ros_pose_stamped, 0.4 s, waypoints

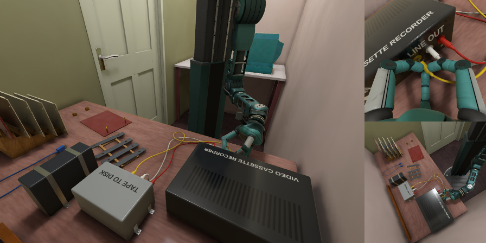R 374 -312 37, 9 -83 -55, -68 35 -64, 11, tips 0 -12 135, 13 7 135, -12 7 135. Base. Camera 640 -678 438, -72 46 -52, 53 85 1
pose: {position: {x: 0.3737, y: -0.3122, z: 0.0369}, orientation: {x: 0.346, y: -0.811, z: 0.452, w: 0.136}}
gripper: {position: 0.0107}
thumb: {thumb_x: 0.0000, thumb_y: -0.0123, thumb_z: 0.1353}
index: {index_x: 0.0126, index_y: 0.0072, index_z: 0.1350}
middle: {middle_x: -0.0122, middle_y: 0.0071, middle_z: 0.1353}
base: {forward: 0.0000, left: 0.0000, turn_left: 0.000}

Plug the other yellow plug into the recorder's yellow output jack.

pose: {position: {x: 0.3776, y: -0.3157, z: 0.0388}, orientation: {x: 0.347, y: -0.810, z: 0.454, w: 0.134}}
gripper: {position: 0.0000}
thumb: {thumb_x: 0.0000, thumb_y: -0.0053, thumb_z: 0.1304}
index: {index_x: 0.0025, index_y: 0.0012, index_z: 0.1280}
middle: {middle_x: -0.0012, middle_y: 0.0011, middle_z: 0.1283}
base: {forward: -0.0001, left: 0.0000, turn_left: 0.000}
